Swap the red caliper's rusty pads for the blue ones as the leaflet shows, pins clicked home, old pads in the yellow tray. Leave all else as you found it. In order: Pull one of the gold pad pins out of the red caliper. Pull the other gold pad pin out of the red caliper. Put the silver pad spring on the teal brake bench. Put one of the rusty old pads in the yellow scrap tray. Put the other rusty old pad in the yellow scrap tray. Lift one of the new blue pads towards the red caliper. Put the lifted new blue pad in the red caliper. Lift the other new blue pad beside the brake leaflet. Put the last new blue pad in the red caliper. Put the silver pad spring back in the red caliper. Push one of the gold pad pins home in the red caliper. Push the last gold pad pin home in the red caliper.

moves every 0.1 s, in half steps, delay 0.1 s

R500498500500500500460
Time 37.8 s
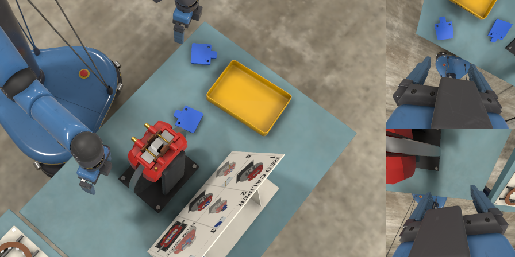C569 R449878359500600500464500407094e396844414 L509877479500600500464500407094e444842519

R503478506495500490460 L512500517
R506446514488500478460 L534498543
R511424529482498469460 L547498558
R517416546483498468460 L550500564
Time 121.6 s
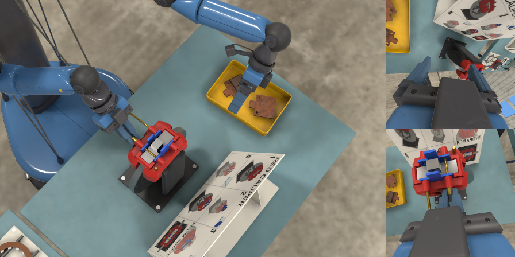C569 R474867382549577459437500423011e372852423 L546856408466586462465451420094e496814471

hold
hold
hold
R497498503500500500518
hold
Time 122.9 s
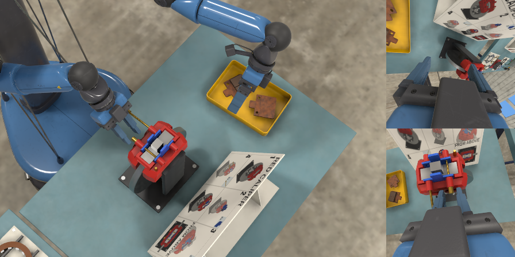C569 R473861383550577459436500423029e374852423 L545856408466586462465451420094e496814471

R480496583494500492500
R478504584494500492500
R484506564494500495500
R491504538497500497500
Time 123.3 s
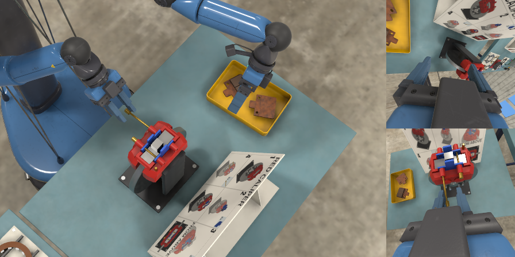C569 R469857400554571455436500423029e366853425 L545856408466586462465451420094e496814471

R498502517
R500502506500498500500
hold
hold
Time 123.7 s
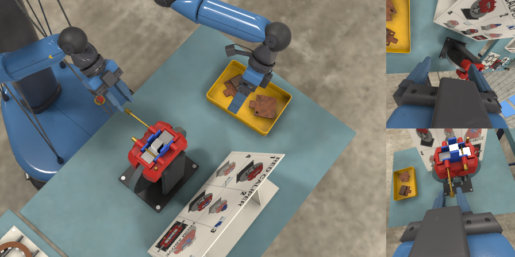C569 R468858404555570455437500423029e365853425 L545856408466586462465451420094e496814471

hold
R493524504
R490548505500498500500
R492548503
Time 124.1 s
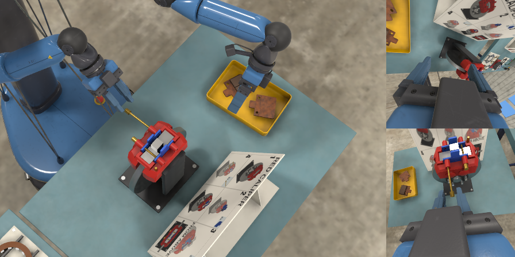C569 R467860404555570455437500422029e363853425 L545856408466586462465451420094e496814471

R496536502
R500522500
R500514500
hold
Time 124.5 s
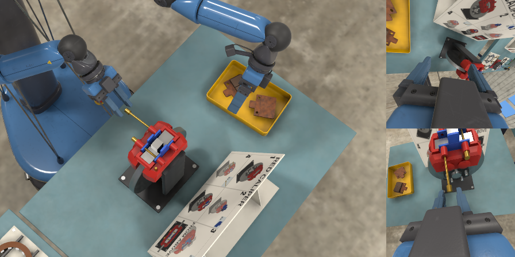C569 R466868404555570455438500422029e358853425 L545856408466586462465451420094e496814471

hold
R500500500500500500470
hold
hold
hold
